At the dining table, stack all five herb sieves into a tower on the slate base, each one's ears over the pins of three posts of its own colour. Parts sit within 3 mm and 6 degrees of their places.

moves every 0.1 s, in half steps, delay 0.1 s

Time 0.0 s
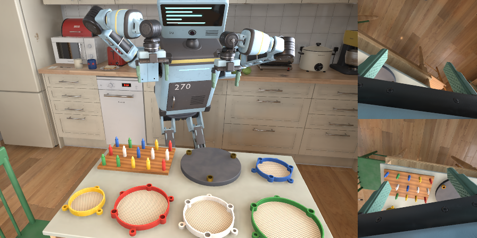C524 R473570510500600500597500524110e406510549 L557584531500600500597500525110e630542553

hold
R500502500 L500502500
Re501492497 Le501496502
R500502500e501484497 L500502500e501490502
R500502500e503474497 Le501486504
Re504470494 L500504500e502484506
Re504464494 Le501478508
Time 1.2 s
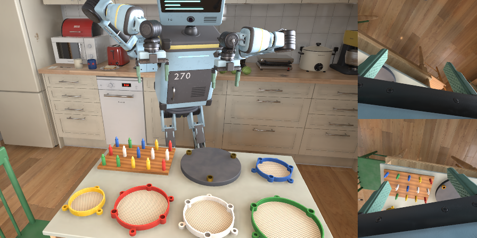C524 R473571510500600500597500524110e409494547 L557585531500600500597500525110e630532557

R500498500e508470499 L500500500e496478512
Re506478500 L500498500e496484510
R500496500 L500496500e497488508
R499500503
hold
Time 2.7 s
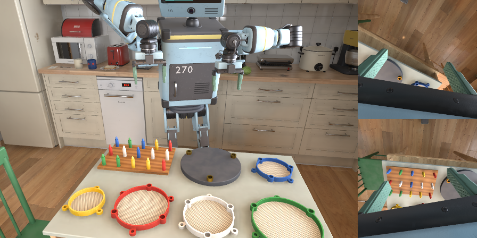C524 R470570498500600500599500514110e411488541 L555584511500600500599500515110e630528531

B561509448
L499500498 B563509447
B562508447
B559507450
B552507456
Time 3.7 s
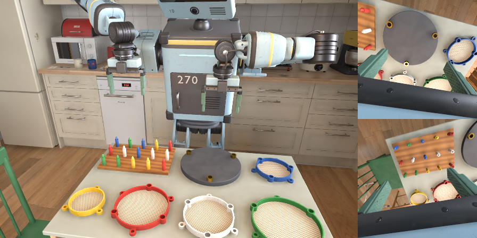C524 R453571467500600500599500485110e410488525 L538585454500600501599500486110e616528452

hold
hold
hold
hold
hold
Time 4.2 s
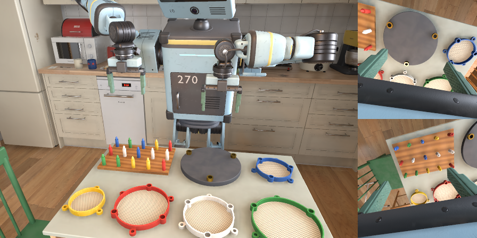C524 R453570467500600500599500485110e410488525 L539585455500600501599500486110e616528453

hold
hold
R497500499
R493498499500502500500
R484496498497506499500
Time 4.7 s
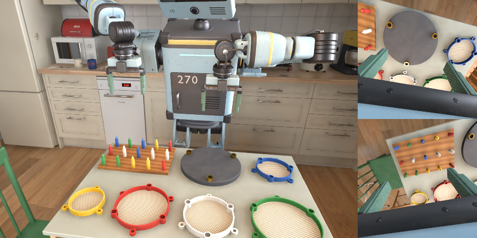C524 R453570467500600500599500485110e409489526 L539584455500600501599500486110e616528453

R475494497496508500500
R469492497496510500500
R460490497496512500500e486504529
R454490497493514499500e483506537
R446490500492516497500e478512543
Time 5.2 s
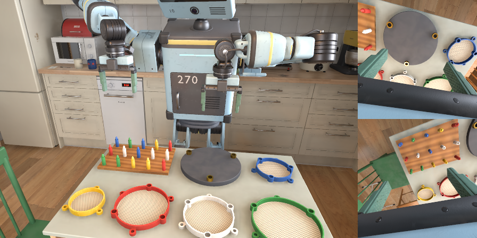C524 R443568467501600495597498475110e405490533 L539584455500600501599500486110e616528453

R441492502492518497500
R437494504492520497500
R436496506493520494500e471528551
R433500510493520494500 L500500500
R434506512493520492500
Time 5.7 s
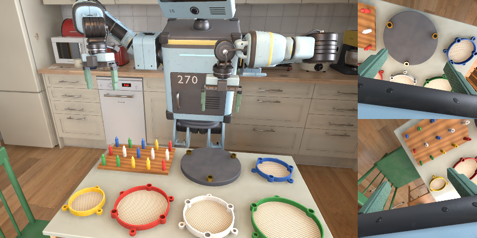C524 R426567468505599487590490458110e397498547 L539584455500600501599500486110e616528453

R437514514494520490500
R441522515496520489500
R447530513496518489500
R457538511497516486500e472566533
R467544509499512486500e470576523
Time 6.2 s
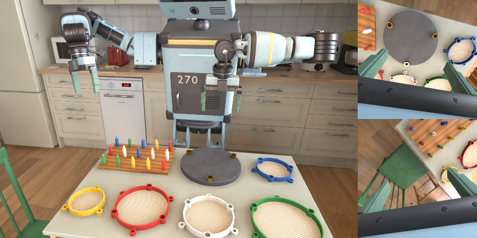C524 R411573472514597480579477444110e389514558 L539584455500600501599500486110e616528453

R476550505500510485500e473578513
R487554499500506485500e476578505
R500560496501502487500e480580493
R513560488501500487500e483580485
R523560482504496488500e486576471
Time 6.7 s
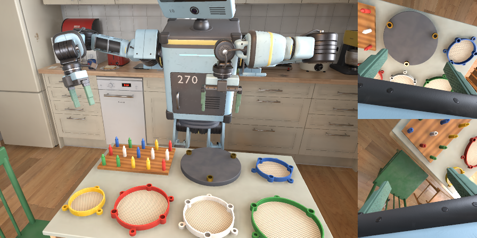C524 R409588472527594480573467440110e383536559 L539585455500600501599500486110e616528453

R533558476504492490500e488570460
R542556470503490492500
R548550468504486494500e497558445
R552542468504484499500e501546444
R555538465503482501500e506536433
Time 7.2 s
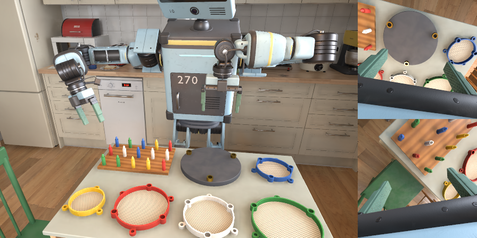C524 R420602464535593487577464447110e381552545 L539584455500600500599500486110e616528453

R556536467505480502500e509530430
R553528466503480507500e512520428
R550524469502480510500e515510429
R546518471503480512500e514500434
R541514473501480514500e517496435
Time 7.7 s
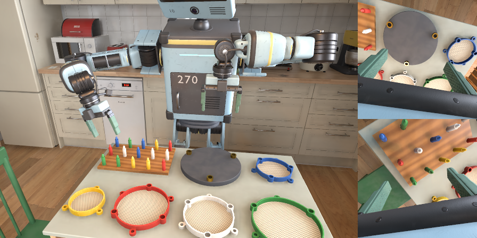C524 R434610455530595496588471462110e384557526 L539585455500600501599500486110e616528453

R535510475500482515500e519492441
R529506475500482515500e519486445
R523504478500484515500e520480449
R518502480500486517500e520480453
R512498482499488518500e519478460
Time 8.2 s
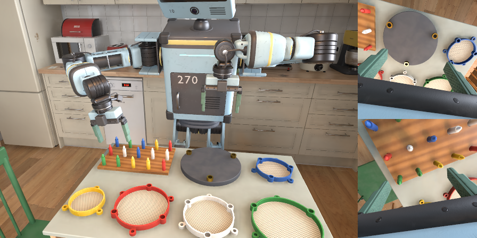C524 R441612448515599500596485476110e389553511 L539584455500600500599500486110e616528453

R509500486500488515500e516480465
R507498484499490513500e515480473
R503498486498492512500e514482477
R502496488497494510500e510484483
R501498493499496507500e507488486
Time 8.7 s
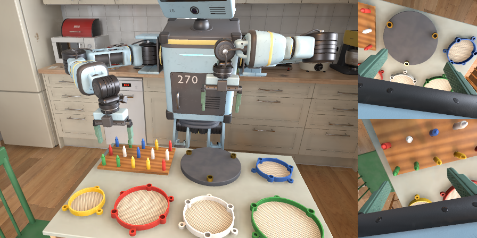C524 R443611444503600500599497485110e393548504 L539584455500600501599500486110e616528453

R502498495500498506500
R501496497499498503500
R500500500
R498502501500500500500
hold
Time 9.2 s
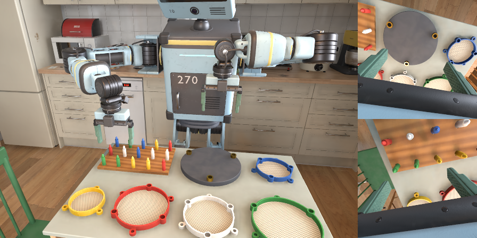C524 R443611443500600500599500486110e394547502 L539584455500600500599500486110e616528453

R500500500
R502500499500500500460 L502504495500502500460
R500500500500500500460 L512516480500508500460
R500500500500500500460 L523530461500514500460
R500500500500500500460 L533544442500524500460
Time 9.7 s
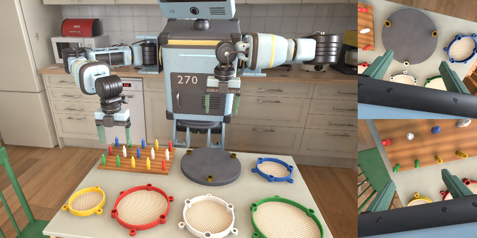C524 R443611443500600500599500486076e394547502 L541588450500600501598500480076e619531453

R502500499500500500460 L539552431500532500460
R500500500500500500469 L539552431500536500465
L536548434500536500500
L536546438499536498500e515520505
L535544441497536499500
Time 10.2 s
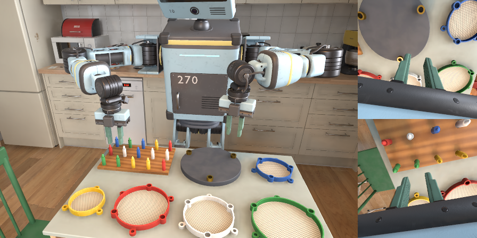C524 R443611443500600500599500486030e394547502 L551601432500600501587501450026e625540454

L532542440498536501500
L531544442500536500500
L533544442500538500500
L534544439500538500500
L535546436498536501500
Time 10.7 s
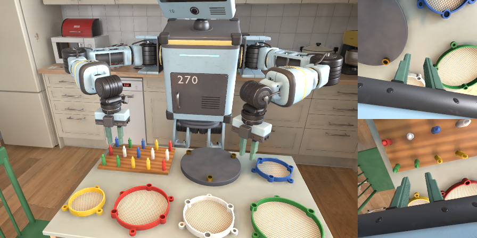C524 R443611443500600500599500486030e394547502 L560613416500600501565501424026e626547454

R501506502 L535550436498536501500
R501526504 L537556431498536501500e482524492
R501544504 L537560436499532498500e477524492
R501550502 L525554454499522498500
R500544500 L512542476498512501500
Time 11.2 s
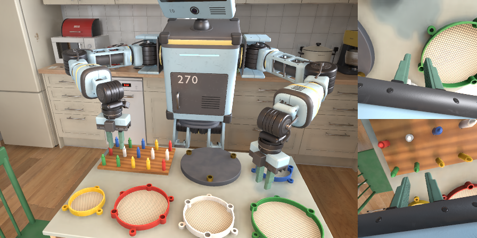C524 R443619444500600500599500486030e394550502 L568628399500600501540501408026e621554452

R500524500 L503520490498506501500
L501506497
L500500500
hold
R500504500
R497518499
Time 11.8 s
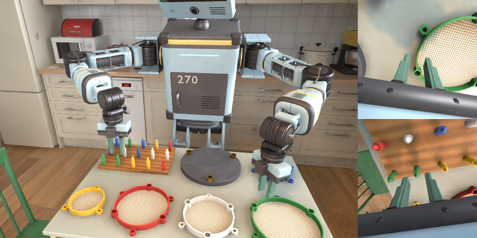C524 R443622444500600500599500486030e394551502 L569631398500600500537500407026e620556452

R497532499
R498544501
R500546500
R500538500
R500526500
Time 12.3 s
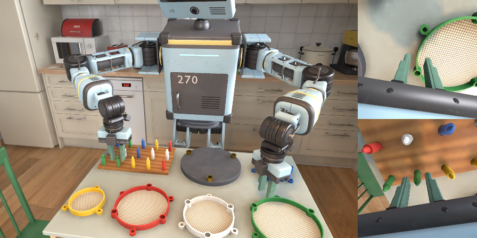C524 R443632444500600500599500486030e396556501 L569631398500600500538500407026e620556452

hold
R500504500
R500500500
R500500500500498500500
hold
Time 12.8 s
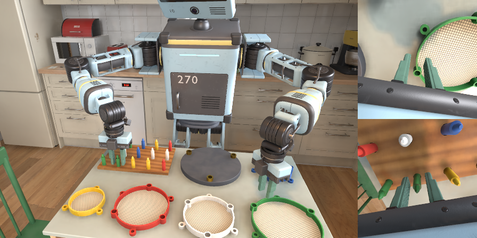C524 R443635444500600500599500486030e396557501 L569631398500600500538500407026e620556452

hold
R500500500500500500470
hold
hold
hold
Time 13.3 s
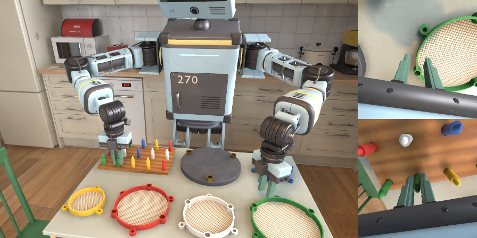C524 R443635444500600500599500487013e396557501 L569631398500600500538500407026e620556452

hold
hold
R500476500
R503448501
R518422501e497462499
R538414504
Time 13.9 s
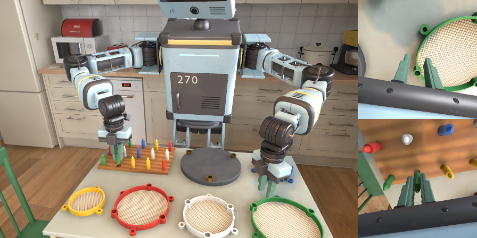C524 R444625444500600500599500487013e395552501 L569631398500600500538500407026e620556452

R568428507
R591456511500502500500
R604480512
R608498513e555498439
R611506514e564500438
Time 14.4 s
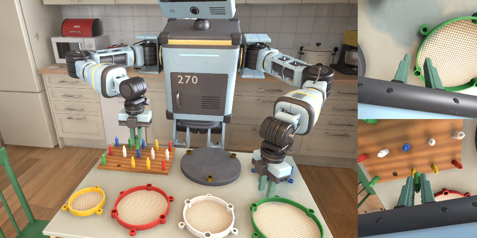C524 R468614447500600500599500486013e405548489 L569631398500600500538500407026e620556452

R611506514
R610506512
R608508513
R608506513
R609504515
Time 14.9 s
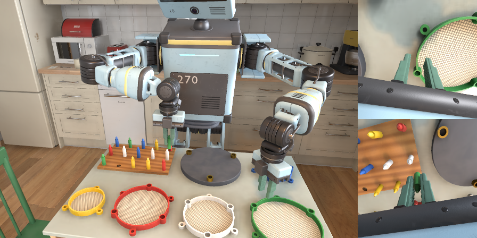C524 R498616450499600500599501486013e426551473 L569631398500600500538500407026e620556452

R608506513e595504462
R608506513e597504468
R610506512e600506475
R611506514499500498500
R608504513
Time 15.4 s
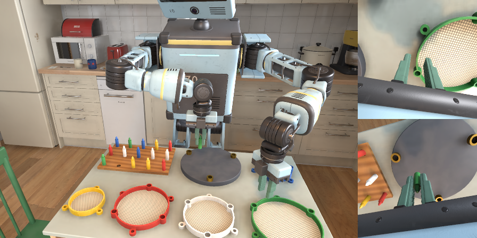C524 R528617453499600500599501486013e453552465 L569631398500600500538500407026e620556452

R608508513
R607510513
R600514514
R573522510
R543526504
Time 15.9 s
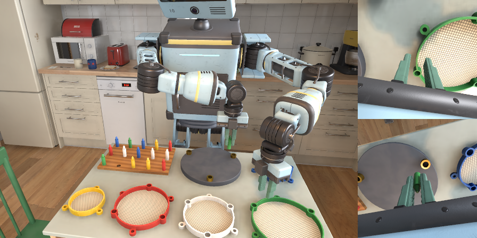C524 R555621456499600500599501486013e479556465 L569631398500600500538500407026e620556452

R517518500
hold
hold
hold
R499502503
R500506504
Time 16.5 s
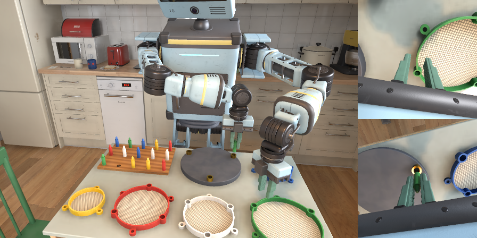C524 R557623456500600500599500486013e481558466 L569631398500600500538500407026e620556452

R500512504
R499514503
R500514500
R500512500
R500512500
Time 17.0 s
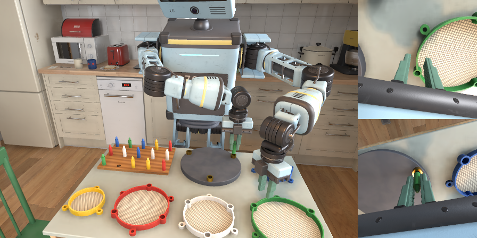C524 R557627457500600500599500486013e482559466 L569631398500600500538500407026e620556452

R500512500
R500512500
R500512500
R500508500
hold
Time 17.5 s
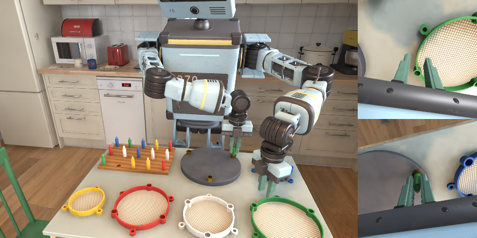C524 R557630456500600500599500486013e482561467 L569631398500600500538500407026e620556452

hold
R500500500500500500517
hold
hold
hold
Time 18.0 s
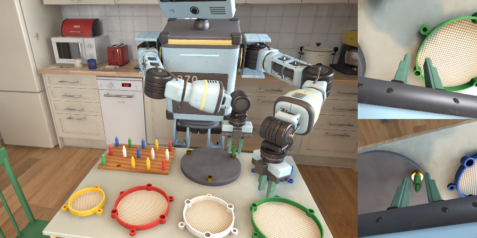C524 R557630456500600500599500486030e482561467 L569631398500600500538500407026e620556452

hold
hold
hold
R500478500
R498452501
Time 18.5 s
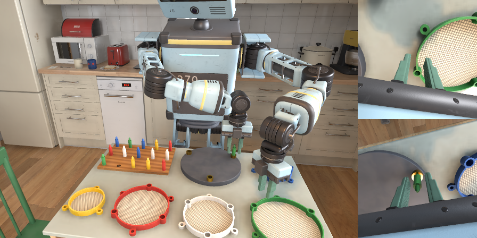C524 R557628457500600500599500486030e482560466 L569631398500600500538500407026e620556452

R496422501
R494404500
R487396501
R480398504
R464406506
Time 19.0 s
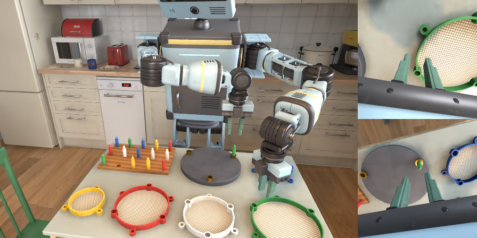C524 R554603457500600499599500486030e477547465 L569631398500600500538500407026e620556452

R445418509
R423452513
R408486517
R400514519
R400526519
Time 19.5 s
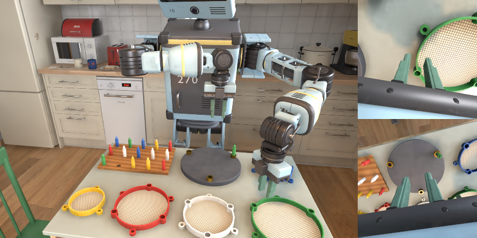C524 R533593461500600499599499486030e456541464 L569631398500600500538500407026e620556452

R400530520
R400530520
R400530519
R398530519
R400530519
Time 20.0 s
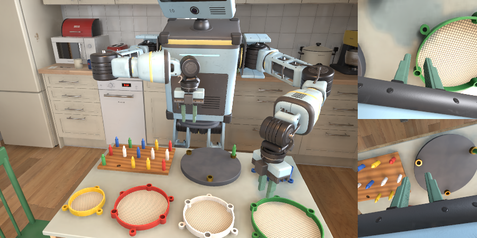C524 R506601467500600499599500486030e429547472 L569631398500600500538500407026e620556452

R400530520
R400530519e406510561
R400528519
R400528519
R400528519
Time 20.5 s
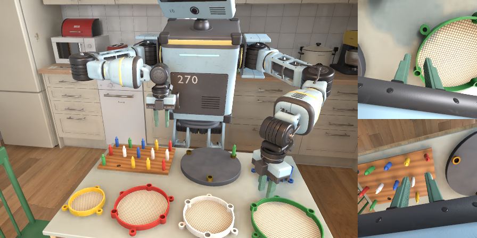C524 R479609473500600499599500486030e403551490 L569631398500600500538500407026e620556452

R400530519
R400530519
R404532519
R412536516
R436538513
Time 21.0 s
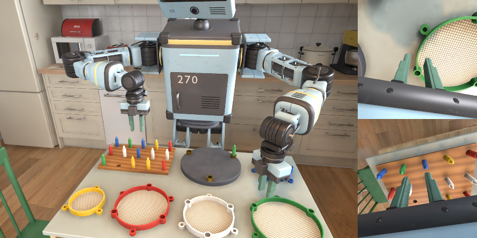C524 R452618478500600499599500486030e387553518 L569631398500600500538500407026e620556452

R464534508
R486520501
hold
hold
hold
R502514499502498499500
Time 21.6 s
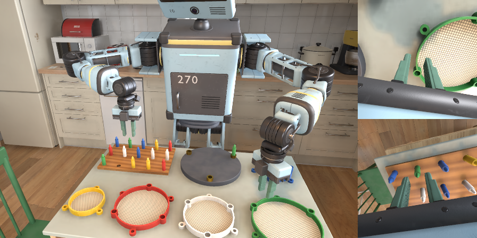C524 R447623479500600499599500486030e385555523 L569631398500600500538500407026e620556452

R501530497e504504490
R499542498501500502500
R500546500
R501540502500500500500
R500528500
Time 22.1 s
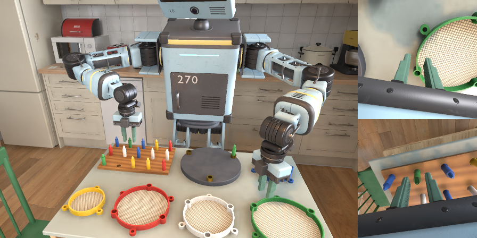C524 R448632479500600500599501487030e386558520 L569631398500600500538500407026e620556452

R500516500
hold
hold
hold
R500498500500500500470
hold
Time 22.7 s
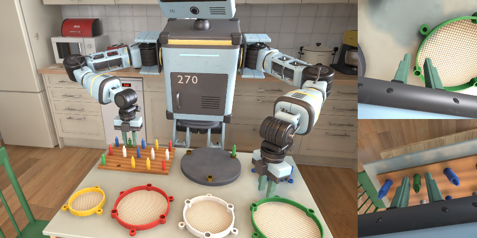C524 R448635479500600500599500487030e386558520 L569631398500600500538500407026e620556452

R500500500
hold
hold
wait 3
R500478500
R502452499
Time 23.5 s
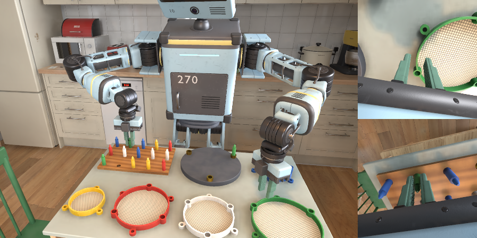C524 R448634479500600500599500486012e386558520 L569631398500600500538500407026e620556452

R513426490
R529414480
R553428461e528474431
R572454448e545482407
R584480441e560496396
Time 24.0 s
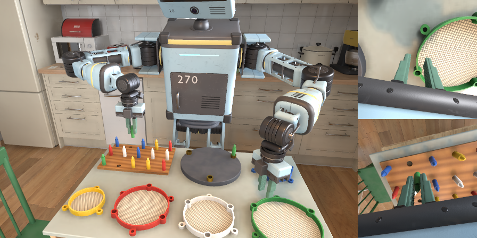C524 R456616473500600500599500487012e391552508 L569631398500600500538500407026e620556452

R588498439e566504402
R588508441e574508410
R588506439e576508420
R590508438e581510427
R590508438e584508434
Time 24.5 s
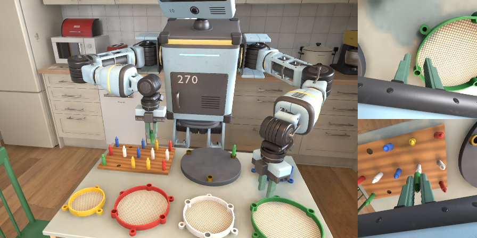C524 R479615456500600501599501487012e411554483 L569631398500600500538500407026e620556452

R590506438
R588508439
R588508439
R588508439
R588508439497500499500
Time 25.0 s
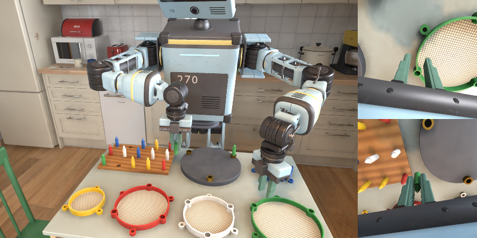C524 R504617439500600501599500487012e436556469 L569631398500600500538500407026e620556452

R587508437
R585510438
R580516442
R558522457
R533526476
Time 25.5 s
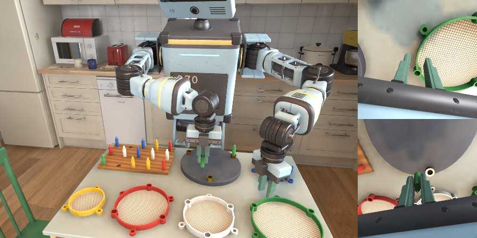C524 R526620423500600501599500486012e463558464 L569631398500600500538500407026e620556452

R511518489
R500508496
hold
hold
R500506500
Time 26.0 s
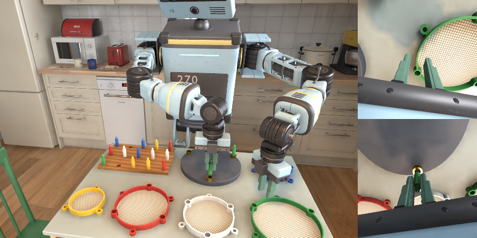C524 R529623421500600500599500486012e466560465 L569631398500600500538500407026e620556452

R500512500
R500516500
R500514500
R500514500
R500514500
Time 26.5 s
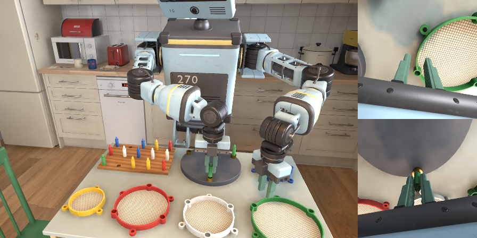C524 R529627421500600500599500486012e467561465 L569631398500600500538500407026e620556452

R500514500
R500512500
R500508500
hold
hold
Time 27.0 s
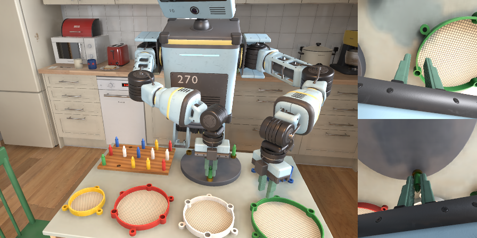C524 R529630421500600500599500486012e467563465 L569631398500600500538500407026e620556452

hold
R500500500500500500518
hold
hold
hold
hold
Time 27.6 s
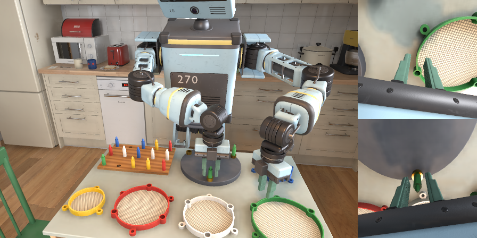C524 R529630421500600500599500486030e467563465 L569631398500600500538500407026e620556452

hold
hold
R498478501
R498450501
R497422499
R494404500
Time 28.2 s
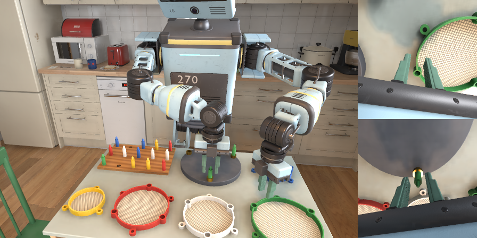C524 R529622421500600500599500486030e465558464 L569631398500600500538500407026e620556452

R488396503
R478396504
R464402508
R449412512500502500500
R428442518
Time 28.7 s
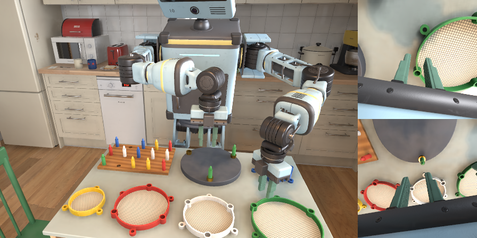C524 R522595422501600500599499486030e455544464 L569631398500600500538500407026e620556452

R409472521
R399498523503500501500
R397512524
R396518524
R396516524
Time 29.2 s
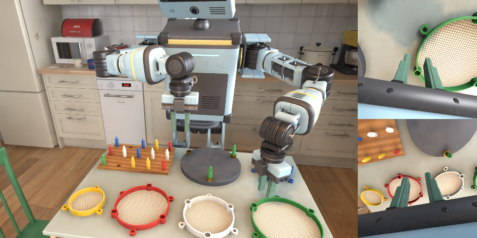C524 R497591429500600500599500486030e430544471 L569631398500600500538500407026e620556452

R397516524
R397518524
R397518524
R397516524e427502559
R397516524
